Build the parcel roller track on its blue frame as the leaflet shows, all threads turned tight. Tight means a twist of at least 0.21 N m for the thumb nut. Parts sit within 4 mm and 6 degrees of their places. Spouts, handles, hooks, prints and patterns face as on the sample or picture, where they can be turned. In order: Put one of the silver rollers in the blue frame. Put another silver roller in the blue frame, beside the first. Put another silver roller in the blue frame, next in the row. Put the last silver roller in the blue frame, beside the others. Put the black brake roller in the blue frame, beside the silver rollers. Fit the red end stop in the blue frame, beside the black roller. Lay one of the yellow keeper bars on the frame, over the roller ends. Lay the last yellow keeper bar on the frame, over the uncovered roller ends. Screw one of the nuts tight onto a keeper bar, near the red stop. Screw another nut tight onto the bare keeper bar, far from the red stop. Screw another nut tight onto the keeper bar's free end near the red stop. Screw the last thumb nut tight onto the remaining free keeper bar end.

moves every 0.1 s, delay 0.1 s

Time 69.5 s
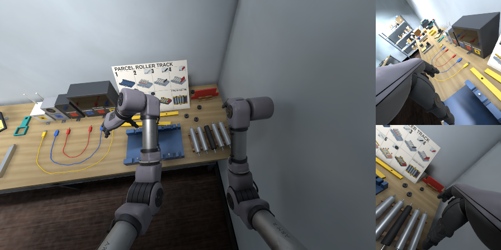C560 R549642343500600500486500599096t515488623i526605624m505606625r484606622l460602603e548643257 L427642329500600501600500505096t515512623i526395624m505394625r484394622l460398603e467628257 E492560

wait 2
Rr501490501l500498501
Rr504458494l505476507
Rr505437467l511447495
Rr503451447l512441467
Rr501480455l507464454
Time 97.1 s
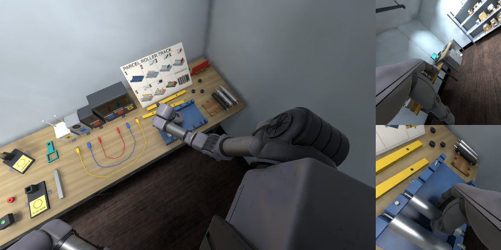C568 R479724342471594481580534549026t515526624i522567626m505567625r488543556l472540550e531653284 L381662163504589455536541584096t515512623i526395624m505394625r484394622l460398603e462649177 E440568

R500502500
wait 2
R500500500t501511498i500494499m500495498
Rt501500500i500499500m500499500
Rt500499500i500501500m500501500
hold
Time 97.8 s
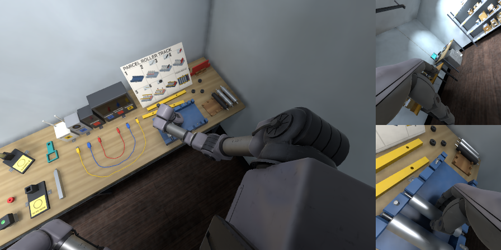C568 R479725342471594481580534549029t515524625i522568626m505568626r488543556l472540550e531653284 L381662163504589455536541584096t515512623i526395624m505394625r484394622l460398603e462649177 E440568

Rt500500499i500501500m500501500
Rt500499500i500501500m500501500
Rt500496500i500505500m500505500
Rr500498504l500499504
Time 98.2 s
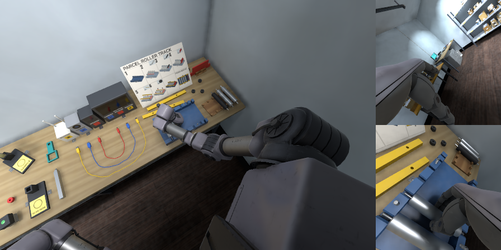C568 R479725342471594481580534549032t515523624i522570626m505569626r488543556l472540550e531653284 L381662163504589455536541584096t515512623i526395624m505394625r484394622l460398603e462649177 E440568

Rt500498500i500503499m500503499r500497506l500499505
Rr500497507l500499504
R500495500t500501500r500499506l500499504
R500485500r500500504l500499504
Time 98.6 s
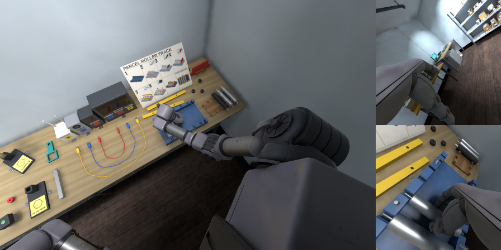C568 R479725342471594481580534549038t515520624i523573625m505573625r489540562l473539555e531653284 L381662163504589455536541584096t515512623i526395624m505394625r484394622l460398603e462649177 E440568

R507477505l500499503
R519474512r500500501l500499502
R533479520500499500500
R543488526
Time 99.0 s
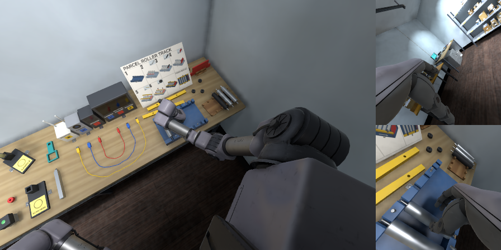C568 R486715346471594482580534549037t515521624i523573625m505573625r489540566l473538559e539655286 L381662163504589455536541584096t515512623i526395624m505394625r484394622l460398603e462649177 E440568

R548496529500498499500
R549499530
R547499529501499499500i500499500
R548500529501499499500
